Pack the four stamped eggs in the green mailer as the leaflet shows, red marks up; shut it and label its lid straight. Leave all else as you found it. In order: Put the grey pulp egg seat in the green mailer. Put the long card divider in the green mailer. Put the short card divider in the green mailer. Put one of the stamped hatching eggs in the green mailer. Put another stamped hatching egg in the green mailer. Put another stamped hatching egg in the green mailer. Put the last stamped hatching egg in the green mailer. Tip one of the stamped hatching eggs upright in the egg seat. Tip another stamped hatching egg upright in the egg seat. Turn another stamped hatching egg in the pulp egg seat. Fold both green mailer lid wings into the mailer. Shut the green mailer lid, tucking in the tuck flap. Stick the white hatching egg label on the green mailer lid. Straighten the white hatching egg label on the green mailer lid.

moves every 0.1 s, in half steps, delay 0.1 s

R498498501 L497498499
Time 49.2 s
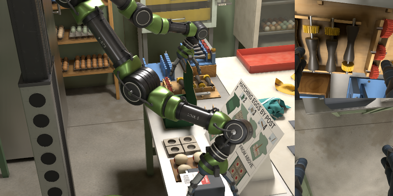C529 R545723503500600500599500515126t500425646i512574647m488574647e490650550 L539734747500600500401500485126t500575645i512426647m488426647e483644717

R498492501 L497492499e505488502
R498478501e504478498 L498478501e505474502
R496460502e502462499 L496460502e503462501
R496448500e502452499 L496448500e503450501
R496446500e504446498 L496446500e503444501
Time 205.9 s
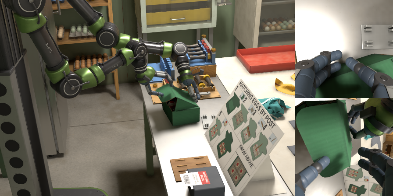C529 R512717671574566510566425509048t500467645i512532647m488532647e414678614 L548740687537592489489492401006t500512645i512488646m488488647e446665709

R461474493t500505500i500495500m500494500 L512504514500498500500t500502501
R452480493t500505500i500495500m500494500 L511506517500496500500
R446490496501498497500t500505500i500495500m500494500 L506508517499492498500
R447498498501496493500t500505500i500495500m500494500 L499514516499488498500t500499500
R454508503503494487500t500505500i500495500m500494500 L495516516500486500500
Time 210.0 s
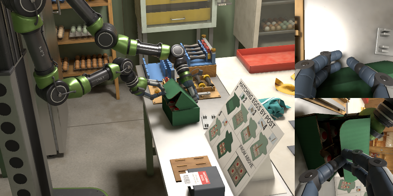C529 R508725676588541525539409511000t500496644i512504646m488503646e402681606 L548744694537592494504492400008t500513646i512488646m488488647e444666711

R523524506506500477500t500504498m500496498
R523518506507500478500t500505498
R522502507506498481500t500502499i500499499m500499499
R518486504505498484500t500497500i500503500m500503500 Lt500500499
R513478503504500489500t500490501i500510501m500511501
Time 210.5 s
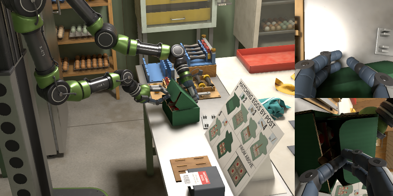C529 R513730677593524526523403507000t500496644i512504646m488503646e403681606 L548744694537593494504492400008t500513646i512488646m488488647e444666711

R508480503t500494501i500505501m500507501
R505482502501500497500t500489501i500510501m500513501
R503484501t500495500i500504500m500509500
R502484499t500491500i500509500m500514500 Lt500501501
R502486499t500496500i500506500m500505500
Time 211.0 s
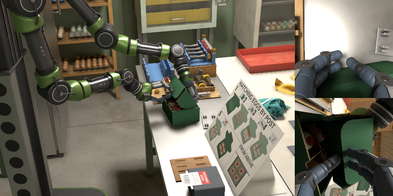C529 R516726678594519527518402505012t500485645i512513646m488515646e403681607 L548744694537593494504492400007t500513645i512488646m488488647e444666711

R502486499t500493500i500512500m500506500
R502488499i500510500m500502500
R503488501499500503500t500493500i500512500m500505500
R503488501497500508500i500505500m500504500
R507486501496500515500t500494500i500503500m500507500
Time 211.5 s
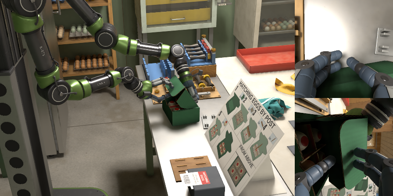C529 R516723678594520527519402506032t500476645i512527646m488523646e403681607 L548744694537593494504492400008t500513646i512488646m488488647e444666711

R510486502494500523500t500495500m500507500
R511490504491500531500m500506500
R511492504489500539500
R511496504486500543500i500500501m500501501
R511500504486500543500m500498501
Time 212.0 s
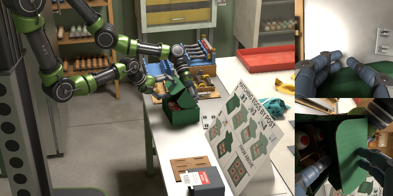C529 R518721678589537526536407510045t500469645i512531646m488532646e408680610 L548744694537593494504492400008t500513646i512488646m488488647e444666711

R508504503491500531500i500498501
Rm500497500
Ri500498500m500497500
Rm500496500 Lt500499500
Rm500496500
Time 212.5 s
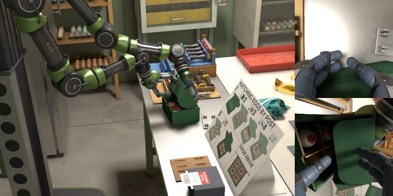C529 R519721679580555523553416515045t500469645i512530647m488532647e416677615 L548744694537593494504492400008t500513646i512488646m488488647e444666711

R499502498m500495500
R496504496499502503500
R490504494i500500499
R485510492
R480514492500502500500 Lt500501500
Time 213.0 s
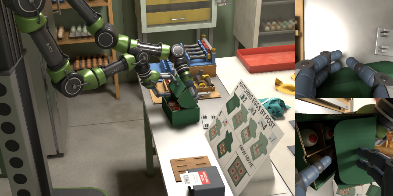C529 R518721679580556522554417515043t500469645i512530646m488529647e415677615 L548744694537593494504491400007t500513646i512488646m488488647e444666711

R478518493i500501500
R477522494
R478526493m500499499
R479526495
R481526494
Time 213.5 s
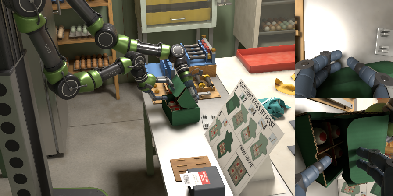C529 R514726677580555522554417514043t500469645i512530646m488529646e412678613 L548744694537593494504492400008t500513646i512488646m488488647e444666711

R484524495m500500501
Rm500501500
Ri500498500m500502500 Lt500500499
Ri500499500m500501500
hold
hold
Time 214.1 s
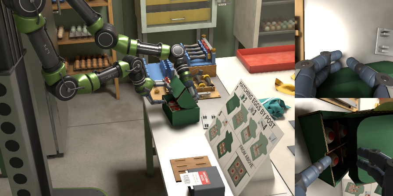C529 R512730677580556522554417514044t500469645i512531646m488530646e410679612 L548744694537593494504492400007t500513645i512488646m488488647e444666711

R502488499496500511500t500502500i500497500m500498500 Lt500500501
R504478500494500523500t500505499m500497500
R507466501490500534500t500514496i500490498m500490498
R508464503489500537500t500516495i500489497m500488497
R511462504489500537500t500520493i500484496m500484496
